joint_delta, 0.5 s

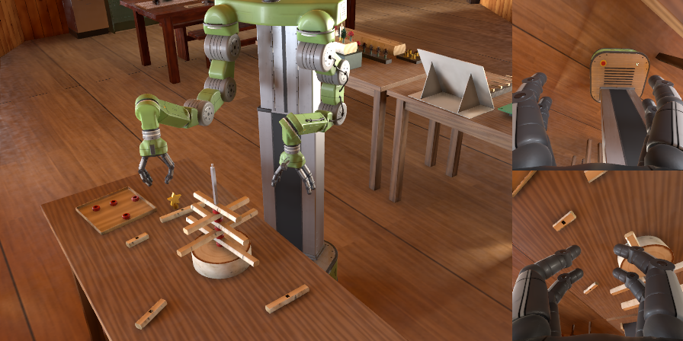R joints 1 15 50 56 131 144 0, 617 -171 235, 17 13 -98, -59 81 0, 42, tips 18 -29 147, 18 29 147, -18 29 146, -18 -29 147. L joints -8 -53 42 119 127 138 -134, 252 172 90, 0 0 -100, 0 -100 0, 126, tips 18 74 147, 18 -74 147, -18 -74 147, -18 74 147. Torso joints 729. Base. Camera 1846 909 1131, -76 -43 -48, -46 89 -6

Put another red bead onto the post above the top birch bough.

R611443408648612357692501t500500500i500501500m500500500r500500500 L499500500500499500500500
